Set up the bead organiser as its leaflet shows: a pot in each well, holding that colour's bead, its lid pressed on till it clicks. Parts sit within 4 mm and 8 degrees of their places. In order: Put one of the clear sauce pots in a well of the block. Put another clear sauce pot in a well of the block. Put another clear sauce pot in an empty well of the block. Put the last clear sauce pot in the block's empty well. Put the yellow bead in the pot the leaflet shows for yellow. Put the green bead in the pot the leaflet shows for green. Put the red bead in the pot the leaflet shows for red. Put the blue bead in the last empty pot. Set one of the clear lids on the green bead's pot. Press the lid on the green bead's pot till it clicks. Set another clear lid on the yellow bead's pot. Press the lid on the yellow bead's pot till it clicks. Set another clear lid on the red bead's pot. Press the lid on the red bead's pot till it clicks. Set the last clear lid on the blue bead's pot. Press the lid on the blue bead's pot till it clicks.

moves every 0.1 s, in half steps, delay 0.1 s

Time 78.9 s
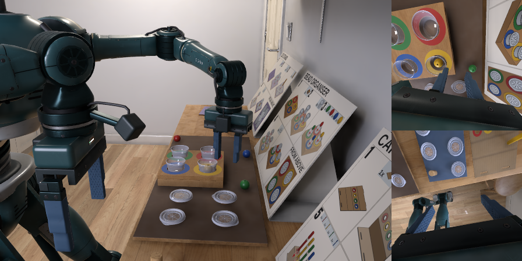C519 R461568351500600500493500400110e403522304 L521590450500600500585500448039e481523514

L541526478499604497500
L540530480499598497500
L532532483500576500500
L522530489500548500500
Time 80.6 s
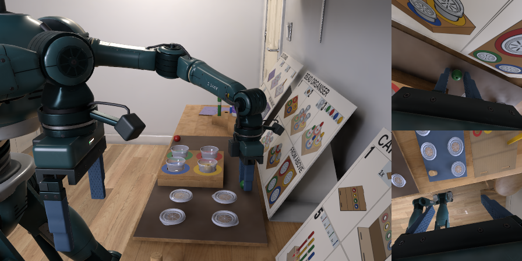C519 R461568351500600500493500400110e403522304 L532605444500600500514500401033e482534499

hold
L500500500
hold
hold
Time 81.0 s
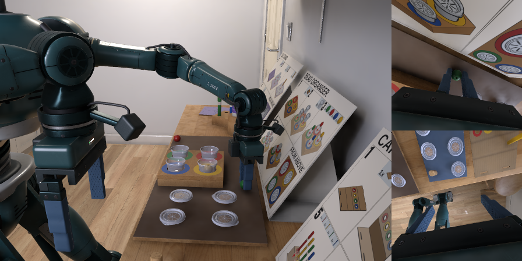C519 R461568351500600500493500400110e403522304 L532605444500600500514500401023e482534499

L500500500500500500495
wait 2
L499482502
L495462504
L481440515
Re500502500 L462434530e496452559
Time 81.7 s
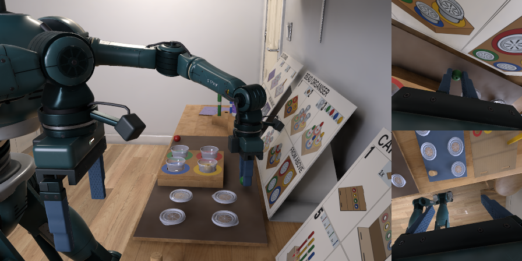C519 R461568351500600500493500400110e403522304 L531602445500600500514500401023e483532501

L440438550
L422452563
L413470572
L409484574
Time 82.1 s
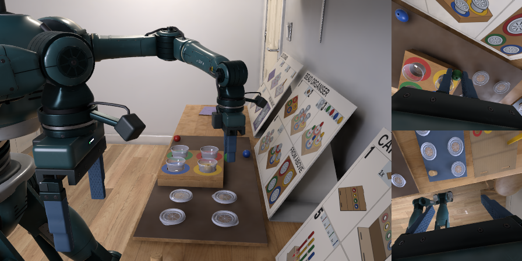C519 R461568351500600500493500400110e403522304 L520589454501600500514500401023e480523518

L406496575
L409506574
L417514567
L429520558
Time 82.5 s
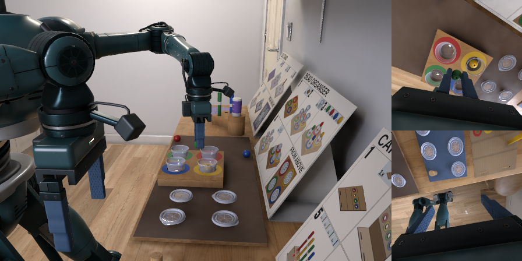C519 R461568351500600500493500400110e403522304 L501587470501600499514499401023e470521539

L448520543
L468518526
L485512512
L494504503
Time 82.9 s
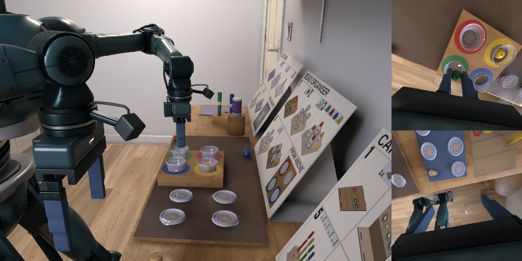C519 R461568351500600500493500400110e403522304 L489591479501600500514500401023e462523549

hold
hold
L504506500e504496493
L506514501500500500510
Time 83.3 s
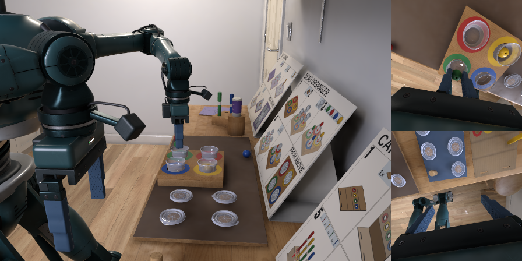C519 R461568351500600500493500400110e403522304 L488592479500600500514500401023e462523549

L504510500502500501508
hold
hold
hold
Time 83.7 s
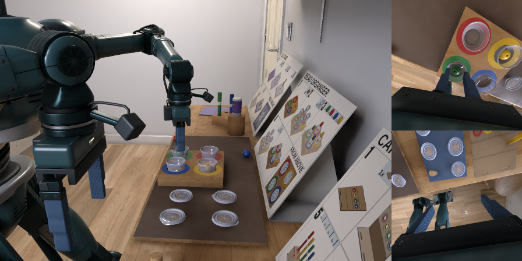C519 R461568351501600500493500400110e403523304 L489593479500600501514501401031e463523548

hold
L499488511498500499508
L499478524
L495480554500500500500
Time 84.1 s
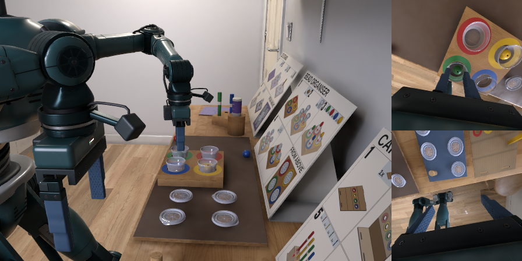C519 R461568351500600500493500400110e403523304 L489593480500600500514500401034e462523549

L492490584
L491500604
L488508613e409504561
L486514617
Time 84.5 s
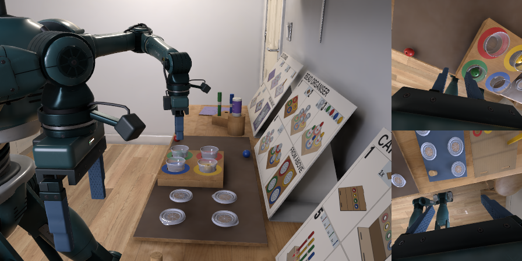C519 R461568351500600500493500400110e403523304 L488590496500600500514500401039e449523560

L488520613500500500500
L490528601
L492532584
L495528561
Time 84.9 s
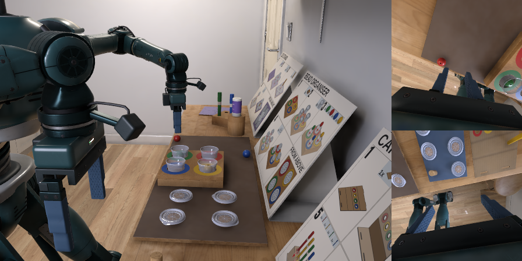C519 R461568351500600500493500400110e403523304 L485594520500600500514500401039e429526570

L497522539
L498512517
hold
L500500500
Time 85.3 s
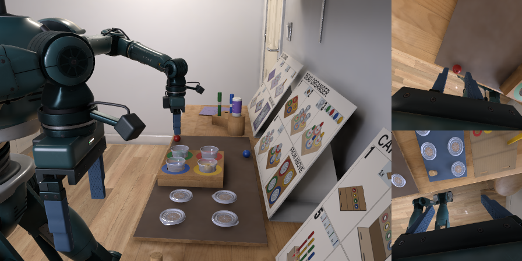C519 R461568351500600500493500400110e403523304 L484599529500600500514500401039e423527571

hold
L500502500
L501516498
L503528499500500500494
L503532499
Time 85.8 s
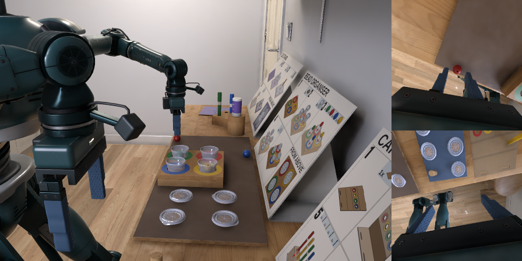C519 R461568351500600500493500400110e403523304 L484600529500600500514500401039e424527571

L503526499
L500516500
hold
L500500500
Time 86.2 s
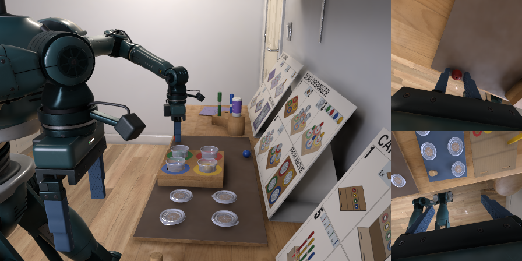C519 R461568351500600500493500400110e403523304 L485606529500600500514500401033e426528571

L500500500500500500487
hold
hold
hold
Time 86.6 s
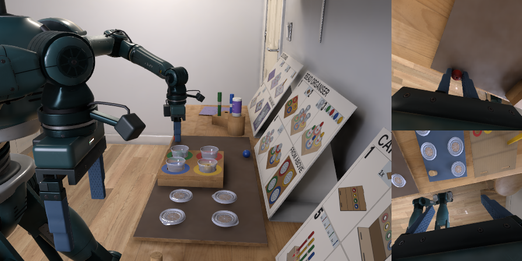C519 R461568351500600500493500400110e403523304 L484606529500600500514500401024e426528571

hold
L500500500500500500495
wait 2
L501482498
L505462491
L515446472
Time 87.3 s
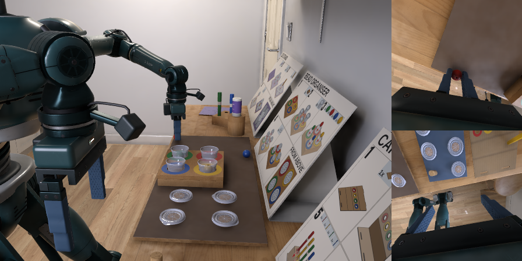C519 R461568351500600500493500400110e403523304 L485603529500600500514500401023e425528571

L528442447
L540450424e570480474
L546464407e590476461
L551476398
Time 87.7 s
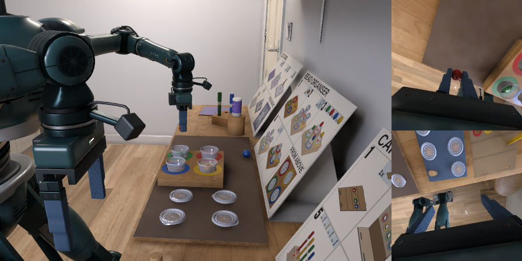C519 R461568351500600500493500400110e403523304 L491592516500600500514500401023e434525568

L552484396
L552492396
L552498396
L547504405
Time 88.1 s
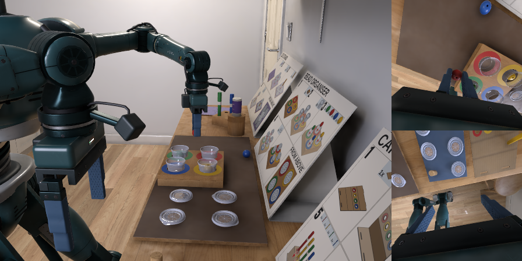C519 R461568351500600500493500400110e403523304 L502589494499600500514501401023e455522555

L542508420
L530512443e540500449
Re500500500 L519512465
L508508484
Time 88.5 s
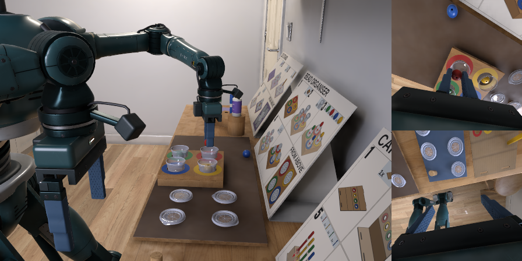C519 R461568351500600500493500400110e403522304 L510591479500600500514500401023e468522541

L503504495
hold
hold
L496508503
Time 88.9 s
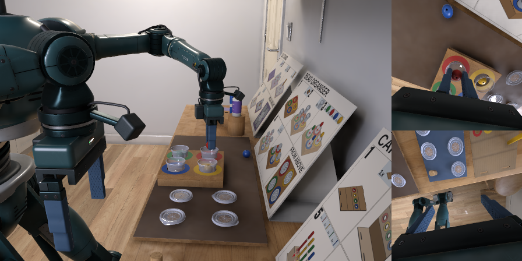C519 R461568351500600500493500400110e403523304 L511592477500600500514500401023e470523539

L494512503500500500510
L495510502500500500508
hold
hold
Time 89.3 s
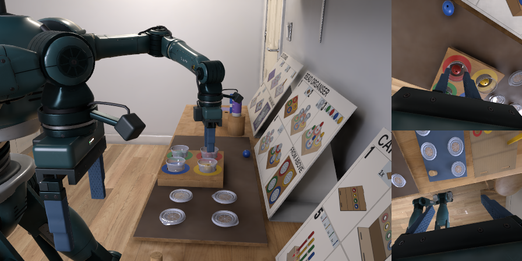C519 R461568351500600500493500400110e403523304 L510594478500600500514500401031e469524540

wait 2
L507486504500500500508
L519476510500502500500
L543480525500506500500
L568494538500512500500e508498489
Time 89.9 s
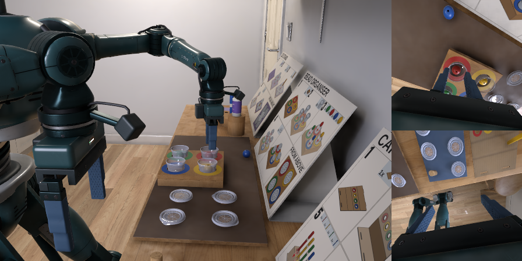C519 R461568351500600500493500400110e403523304 L512591479500600500513500401039e469523540

Re500500500 L588508548500518500500e513502480
L593520551500522500500
L584530546501520498500
L570534539499516497500
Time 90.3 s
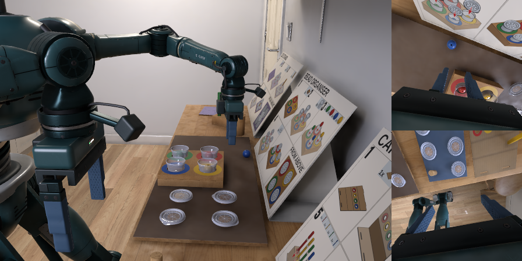C519 R461569351500600500493500400110e403523304 L529592488499600500501500400039e472524536

L547532527499510497500
L528526515
L512516506501502498500
L504506502
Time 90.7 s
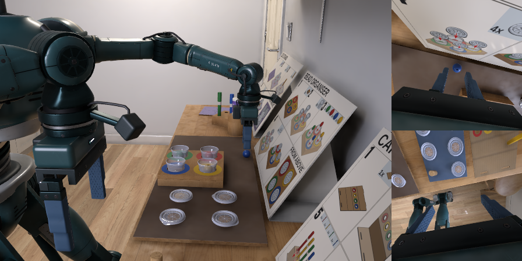C519 R461568351501600500493500400110e403523304 L540598494500600500493500400039e475528531

hold
hold
L501514498
L501528498500500500494
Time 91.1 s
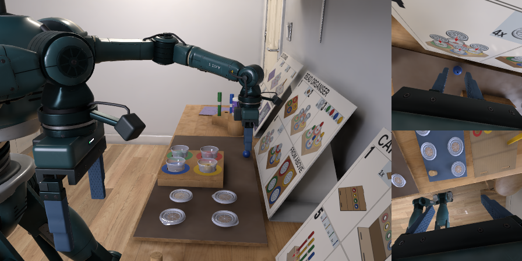C519 R461568351500600500493500400110e403523304 L540599495500600500493500400039e475529530

L499532497
L498524499
L498514499
hold
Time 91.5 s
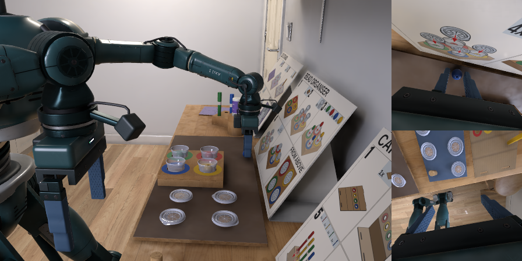C519 R461568351500600500493500400110e403523304 L540605494500600500493500400033e475532529

hold
L500500500500500500487
hold
hold
hold
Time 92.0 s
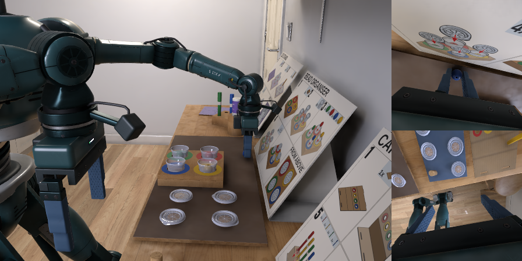C519 R461568351500600500493500400110e403523304 L540605494500600500493500400024e475532529

hold
L500500500500500500494
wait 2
L498480499
L492458494
L470438480
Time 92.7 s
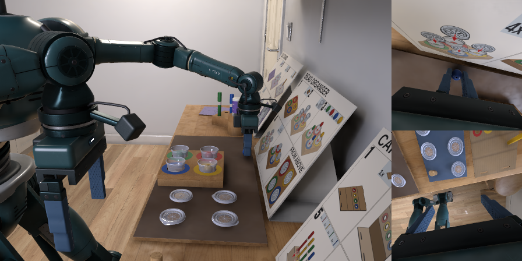C519 R461568351500600500493500400110e403523304 L540603494500600500493500400023e475531529

L445432462
L421440445
L403456436501500503500
L395472429e491476513
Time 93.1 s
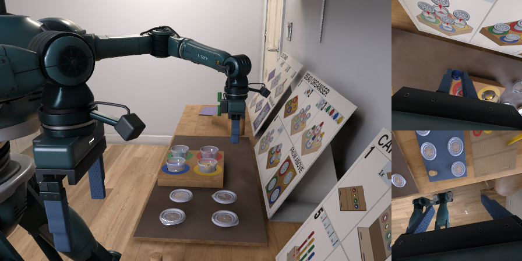C519 R461568351500600500493500400110e403523304 L524589483501600500493501400023e471523537

L393482428e495476506
L391492427
L391502427
L400512432
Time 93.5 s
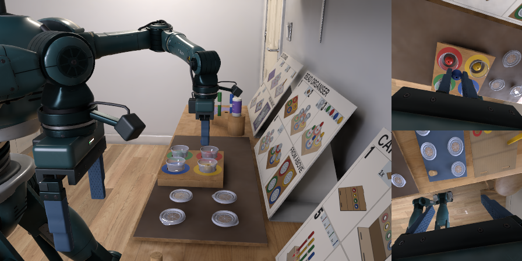C519 R461568351500600500493500400110e403523304 L504586470501600501493501400023e471520537

L413518441
L436522458
L461522475
L481514488
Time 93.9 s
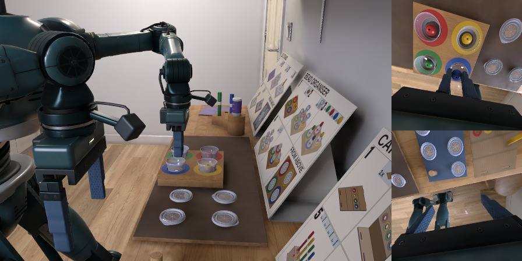C519 R461568351500600500493500400110e403523304 L488590459501600500493500400023e474521532

hold
hold
hold
L502508501
L502514501500500500510
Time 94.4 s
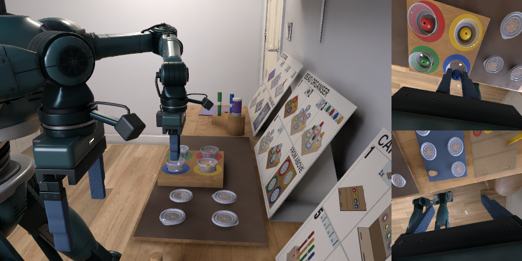C519 R461568351500600500493500400110e403523304 L487591458500600500493500400023e474522531

L502512501500500500508
hold
hold
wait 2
L501488494500498500540
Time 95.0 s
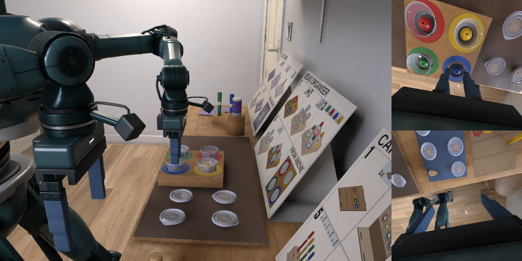C519 R461568351500600500493500400110e403523304 L487593458500600500493500400031e475523531

L502476483500492500500
L507480456500472500500
L511494431502450501500
L514510417502430501500
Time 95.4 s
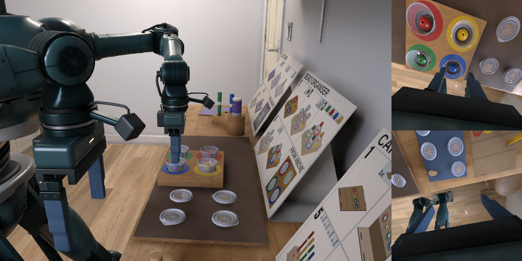C519 R461568351500600500493500400110e403523304 L488590453500600500502500400055e476521527

L515522415500418500500e524506415
L512534425500424500500e518512423
L509538439501436498500e512524438
L506536458501458498500e507524456
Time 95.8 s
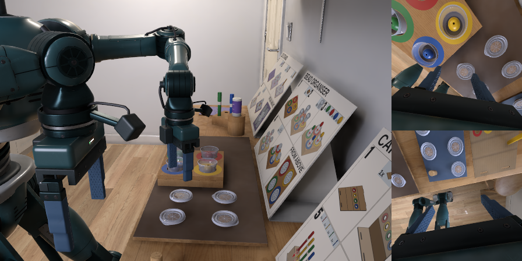C519 R461568351500600500493500400110e403523304 L491594436499600500553501415071e482523509

L504528475498480499500
L503516490498494499500
hold
L500500500
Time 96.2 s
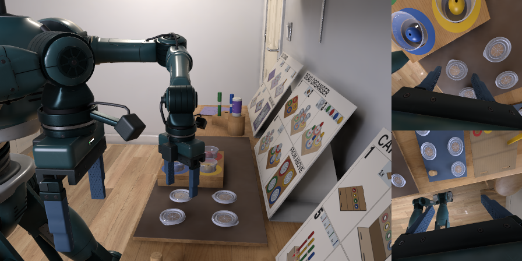C519 R461568351500600500493500400110e403523304 L492600430500600500569500428071e483527503

L500500500500500500500
L500502500
L500512500
L500524500500500500492
L500526500
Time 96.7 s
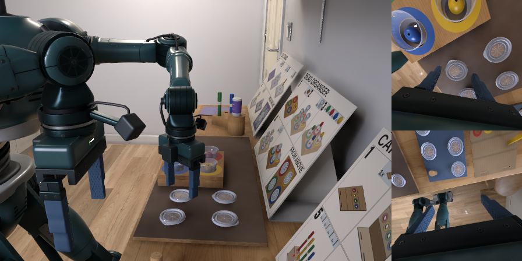C519 R461568351500600500493500400110e403523304 L492601430500600500569500428071e483528503

L499522502
L499514502
hold
hold
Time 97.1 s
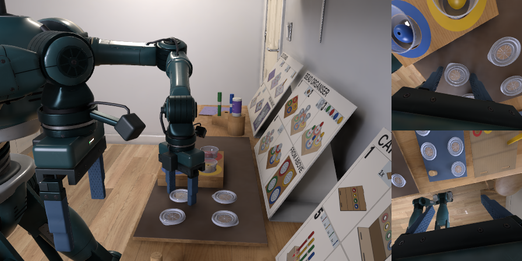C519 R461568351500600500493500400110e403523304 L492606430500600500569500428063e483530502

L500498500500500500487
hold
hold
hold
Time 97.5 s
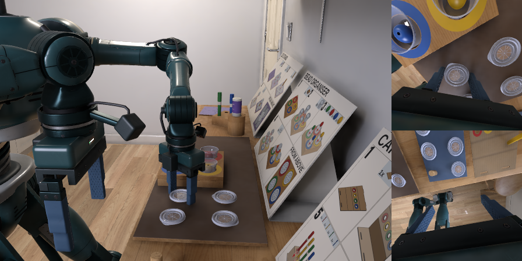C519 R461568351500600500493500400110e403523304 L492606430500600500569500428055e483530502

hold
L500500500500500500493
L500500500500500500504
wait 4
L500482500500494500500
L500462504500480500500
L499448520500450500500
L497446539500420500500
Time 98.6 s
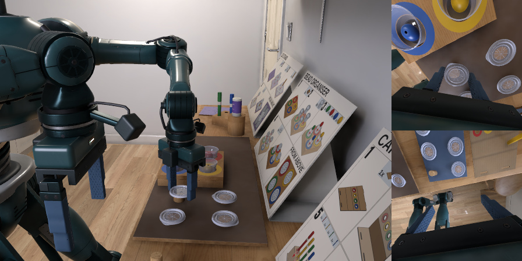C519 R461568351500600500493500400110e403523304 L492602430500600500574500433055e483528503

L497454548500404500500
L498468551502398501500
L497478548502398501500
L497482548502398501500
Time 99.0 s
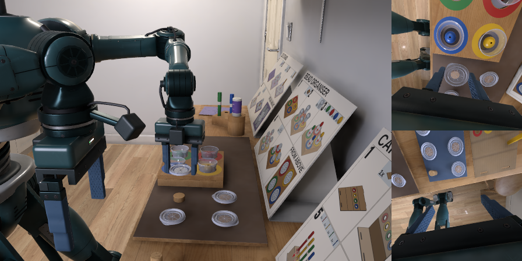C519 R461568351500600500493500400110e403523304 L491592440500600500600500492055e481523514

L497486548502398501500e486484544
L497490548502398501500e484482544
L497492548502398501500
L496494550502398501500
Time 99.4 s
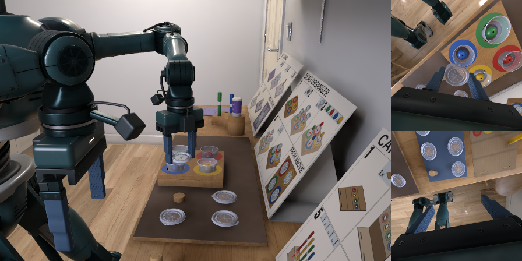C519 R461568351500600500493500400110e403523304 L491589450500600500578500562055e478520524

L498494551502400501500
L498496551502400501500
L497498553502398501500
L498500555502398501500
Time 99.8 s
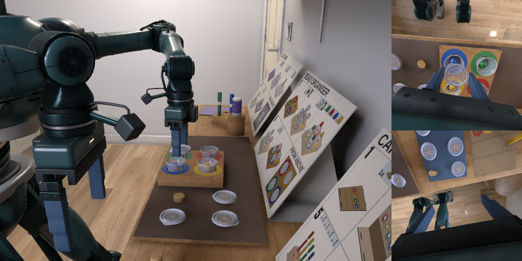C519 R461568351500600500493500400110e403523304 L490588461500600500515500599055e473519534

L497504562502400501500e465500554
L495508565502406501500e462496550
L496512555503430499500e468500540
L498512538500458500500
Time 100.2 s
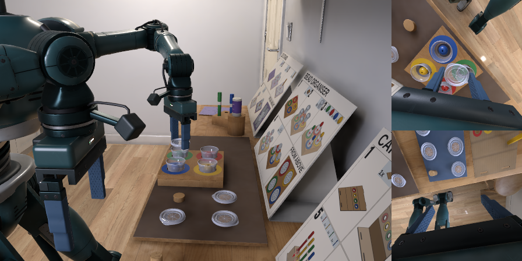C519 R461568351500600500493500400110e403523304 L489589474500600500445500583055e465519545

L499508520500480500500
L499502506
hold
hold
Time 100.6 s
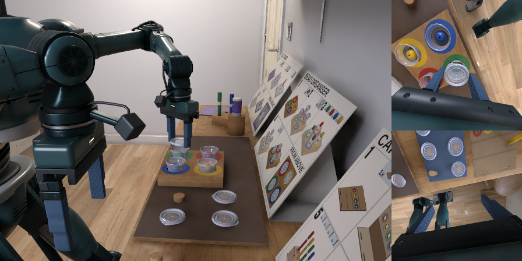C519 R461568351501600500493500400110e403523304 L489590479500600500429500571055e462520549

hold
L500514500
L500526500
L499524502
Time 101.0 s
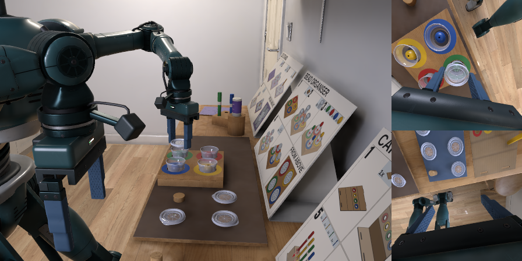C519 R461568351500600500493500400110e403523304 L489593479500600500429500571055e462521548

L499516502
L500510500
L500506500500500500510
L500504500500500500508
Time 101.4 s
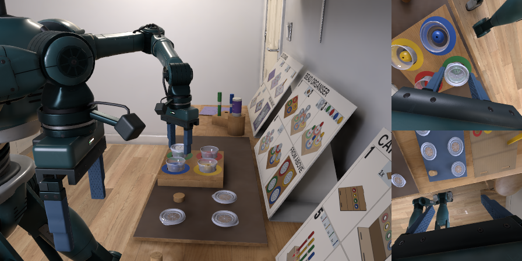C519 R461568351500600500493500400110e403523304 L489595479500600500429500571055e463522548

hold
hold
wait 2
L502486501
L502474501
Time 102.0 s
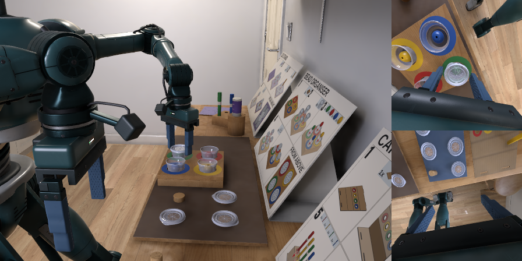C519 R461568351500600500493500400110e403523304 L489596479500600500429500571063e463523548

L502476501
L500488500
hold
hold
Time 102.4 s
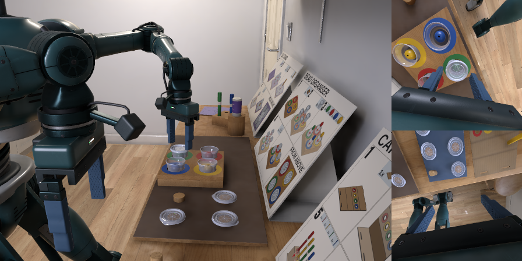C519 R461568351500600500493500400110e403523304 L489592480500600500429500571063e462521549

L500500500500500500478
hold
hold
hold
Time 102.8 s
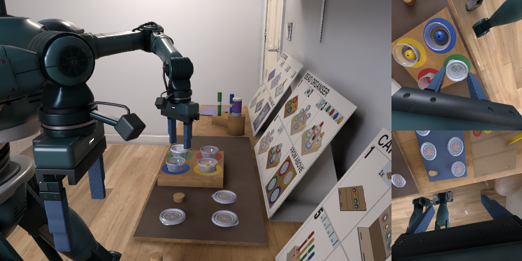C519 R461568351500600500493500400110e403523304 L489592480500600500429500571046e462521549

L500502500
L500510500
L500516500
L500512500
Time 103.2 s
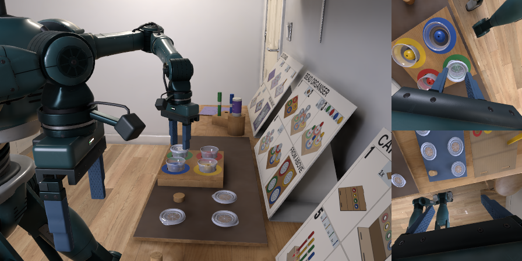C519 R461568351500600500493500400110e403523304 L489593480500600500429500571041e462521549

hold
hold
L500512500
L500518500
L500522500
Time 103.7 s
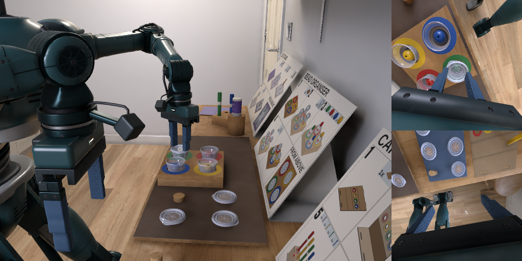C519 R461568351501600500493500400110e403523304 L489593480500600500429500571041e462522548

L499526502
L499526502
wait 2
L499506502
L499484497499500502530
